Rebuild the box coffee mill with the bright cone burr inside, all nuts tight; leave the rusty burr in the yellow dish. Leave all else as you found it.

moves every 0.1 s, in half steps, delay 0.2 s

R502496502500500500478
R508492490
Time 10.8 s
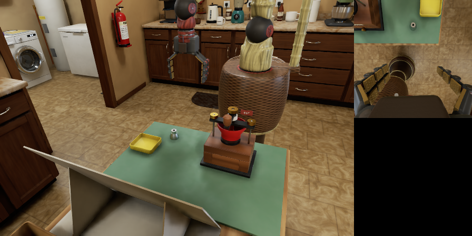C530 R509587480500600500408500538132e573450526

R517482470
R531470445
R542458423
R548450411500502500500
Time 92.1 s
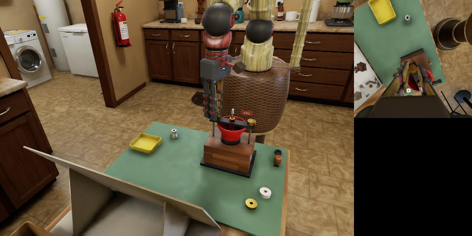C530 R527589414500600500556500583024e570463491

R500496502500382500500
R500496502500382500500
R502496502500384500500
R502496504500384500500
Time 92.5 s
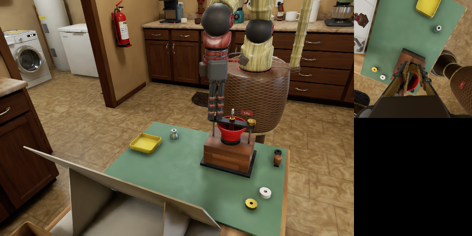C530 R527589414500600500476500597024e570463491

R502496504500382500500
R502494504500382500500
R502494504502384500500
R500494504502384500500
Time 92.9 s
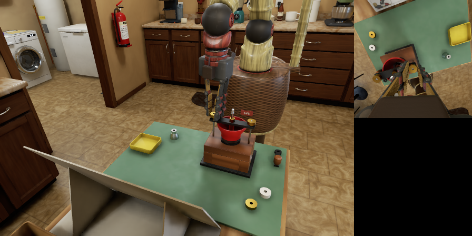C530 R527589414500600500412500547024e570463491

R500494504500382500500
R500494504500382500500
R500494504500384500500
R500494504500384500500
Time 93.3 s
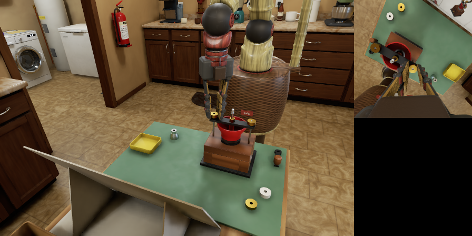C530 R527589414500600500406500466024e570463491

R500494504500382500500
R500494504502382500500
R500494504500382500500
R498494504500384500500
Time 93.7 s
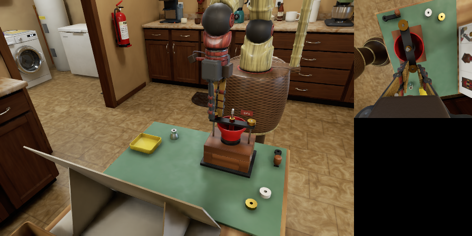C530 R527589414500600500462500408024e570463491

R498494504500386500500
R498494504500398500500
R498494504500416500510
R498494504500440500500
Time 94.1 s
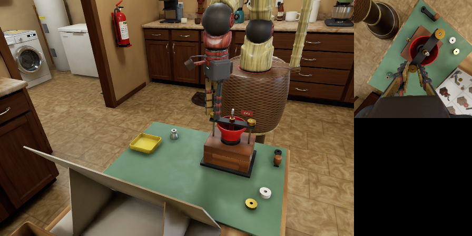C530 R528589414500600500541500409024e570463491

R498494504500462500500
R498494504500480500500
hold
R500498502
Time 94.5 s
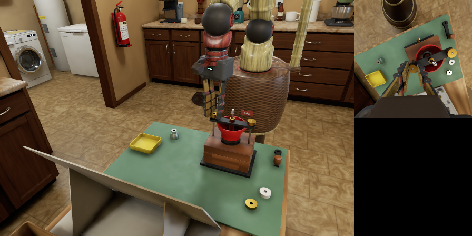C530 R527589414500600500574500432029e570463492

hold
hold
hold
hold
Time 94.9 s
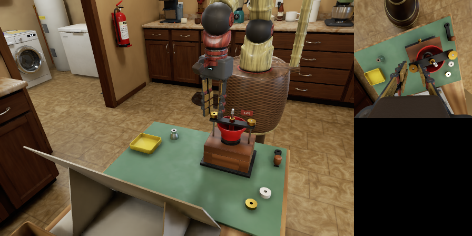C530 R527589414500600500574500433034e570463491

hold
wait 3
R502496504500546500500
R502496504500594500500
R500496502500616502500
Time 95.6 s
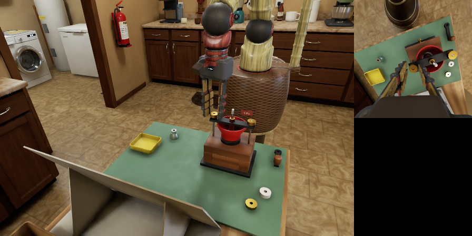C530 R527589414500600500572500431034e570463491

R500496502500616502500
R500496502500616500500
R500498502500618500500
R500498502500618500500
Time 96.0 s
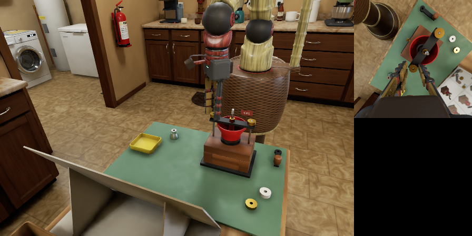C530 R528589414500600500489500401034e570463491

R500498502500618500500
R500496504500616500500
R500496504500616500500
R500496502500616500500
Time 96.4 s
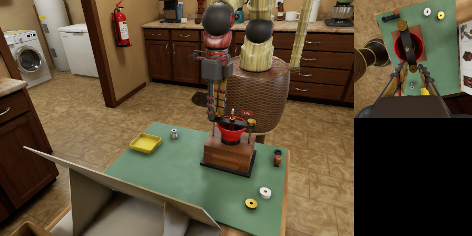C530 R527589414500600500425501434034e570463491

R500496502500618500500
R500496502500618500500
R500498502500618502500
R500498502500616500500
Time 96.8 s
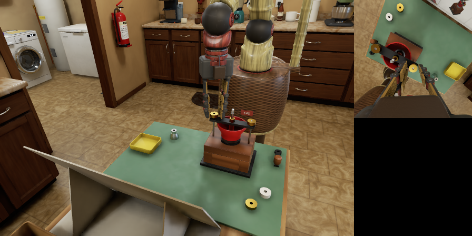C530 R527589414501600500401501511034e570463492

R500496502500616500500
R500496504500616500500
R500496504500618500500
R500498502500618500500
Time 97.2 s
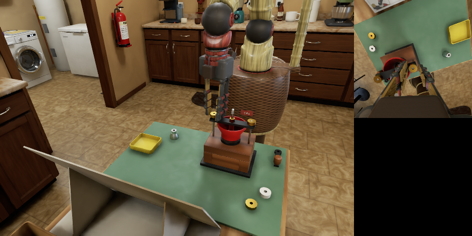C530 R527589414500600500450500587034e570463491

R500496502500616500500
R502498502500616500500
R502496502500618500500
R500496502500618502500
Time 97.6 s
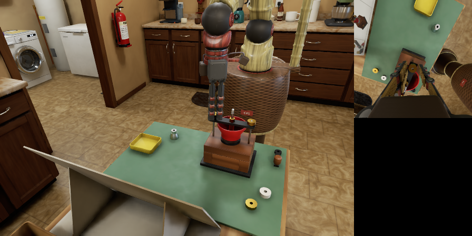C530 R527589414501600500531500595034e570463491

R500496502500616502500
R500498504500616500500
R500498504500614500500
R500496502500602500500
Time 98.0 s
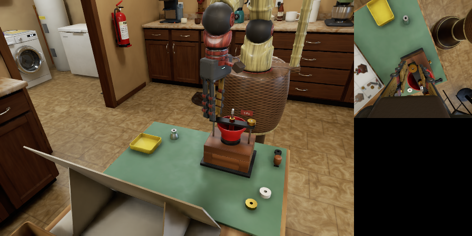C530 R528589414500600500587500550034e570463491

R500496502500584500485
R500496502498560500500
R500498502500538502500
R500496502500518502500
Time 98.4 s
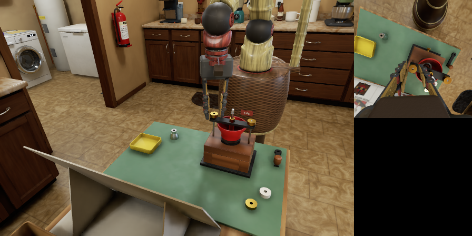C530 R527589414501600500599499484034e570463492

R500496502500506500500
R500496502
hold
hold
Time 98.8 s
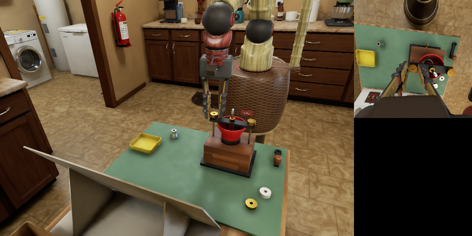C530 R528589414500600500596500472025e570463492

hold
R500498502500454500493
R500498502500408500500
R500498502500386500500
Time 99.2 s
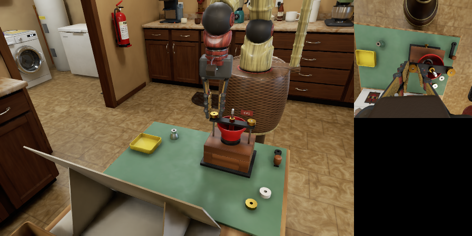C530 R527589414500600500599500483024e570463491

R500498502500386500500
R500498502500386500504
R500498502500386498500
R500498502500386498500
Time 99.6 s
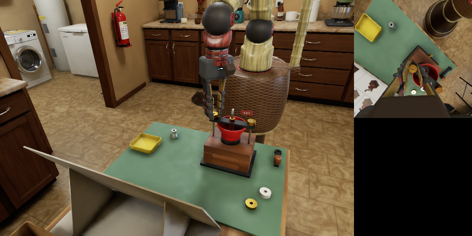C530 R527589414500600500586500551024e570463492

R502498502500386500500
R502496502500384500500
R502496502500384498500
R502496502500386498500
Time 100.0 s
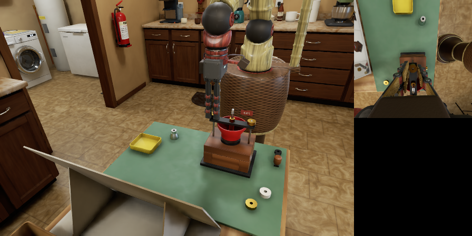C530 R527589414500600500511500599024e570463492

R502496502500386500500
R502496504500386500500
R502496504500384500500
R502496504500384500500
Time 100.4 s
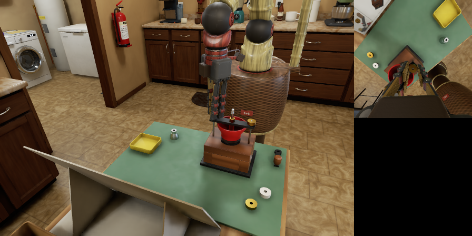C530 R527589414500600500443500582024e570463492

R502496504502386500500
R502496504502386500500
R502496504500386500500
R502496504500384500500
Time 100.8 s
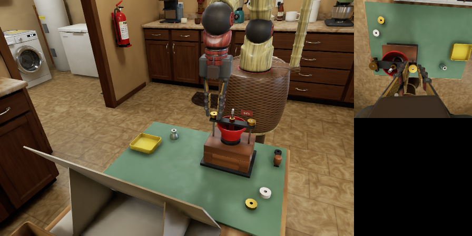C530 R527589414500600500401500514024e570463492

R502496504502384500500
R502496504502386500500
R502496504500386500500
R500496504500386500500
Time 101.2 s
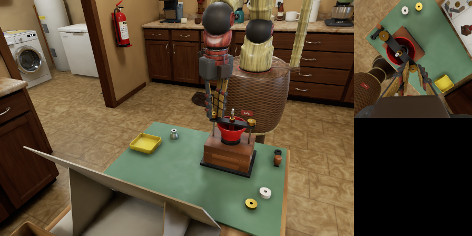C530 R527589414500600500429500430024e570463492

R500496504502386500500
R500496504502384500500
R500496504500386500500
R500496504500400500500
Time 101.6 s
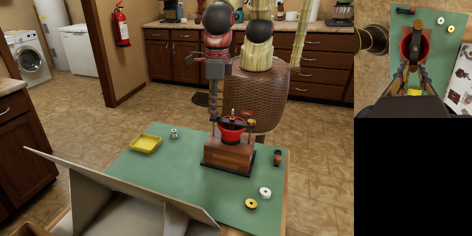C530 R528589414500600500503500400024e570463492

R500496504500418500500
R500496504500440500500
R500498502500462500500
R500498502500482500500
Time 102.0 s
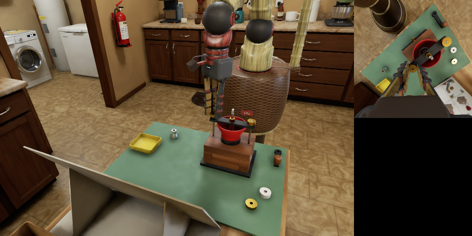C530 R528589414500600500556500417024e570463492

hold
hold
R500496502500500500500
R500494502
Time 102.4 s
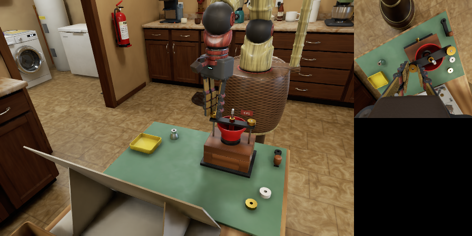C530 R528589414500600500566500425024e570463492

R500492502
R500490502
R500490504
Re494498486
hold
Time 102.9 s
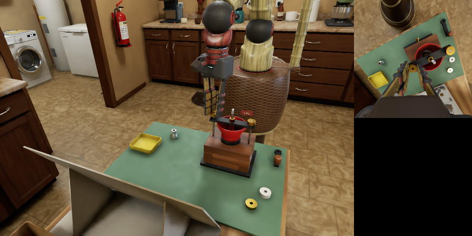C530 R528588414500600500566500425024e570463492

hold
R500496502
R500494502
R500480502
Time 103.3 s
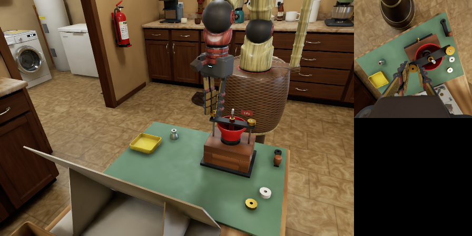C530 R527587414500600500566500425024e570462492

R500468504502500498500
R498464508500506498500
R494474514500514500500
R487486532500524500500
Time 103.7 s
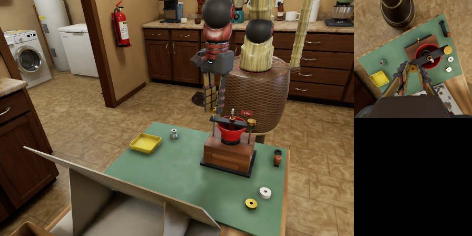C530 R527583414501600500565500424024e571461494

R481498546500534500500
R477510554500538500500
R477520554502540500500
R479530552502540500500
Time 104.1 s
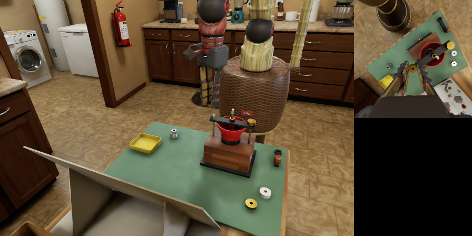C530 R524582422501600500547500411024e571459499

R481536548502542500500
R483538544500542502500
R485542540500540502500
R487546536500540502500
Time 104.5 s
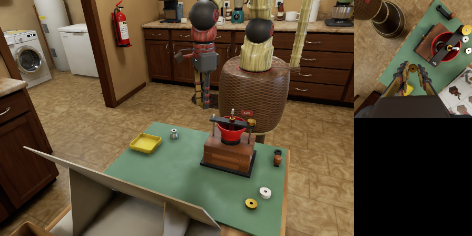C530 R519591433501600500515500401024e568459501

R487550532500542500500
R491552528500542500500
R493554526500540500500
R492554522500540502500
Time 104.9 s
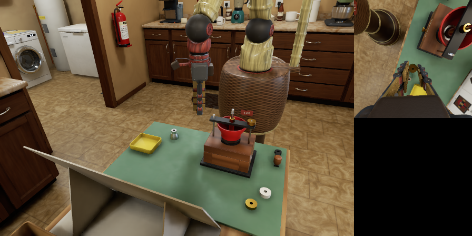C530 R517601438501600500489500401024e564462500

R494558520500540502500
R496558514500540502500
R498558512500540500500
R498554508500538500500
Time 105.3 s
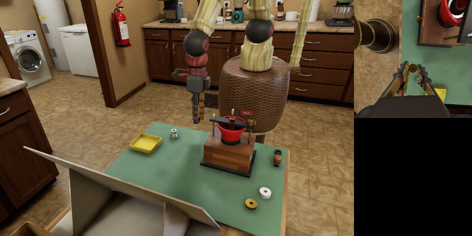C530 R515613442501600500461501408024e560467497

R500550506500536500500
R502540504500528502500
R502530504500520502513
R502522502
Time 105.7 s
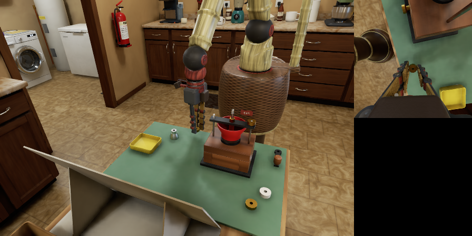C530 R515625443501600501439501421024e555473492

R502522502500504500500
hold
R500502502
R502496502
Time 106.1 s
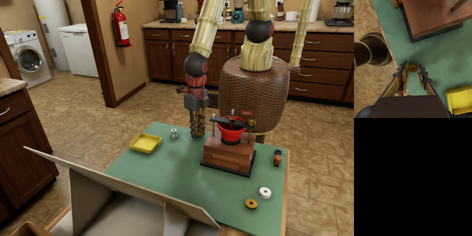C530 R515629443501600501435501424031e554476490

hold
hold
hold
hold
hold
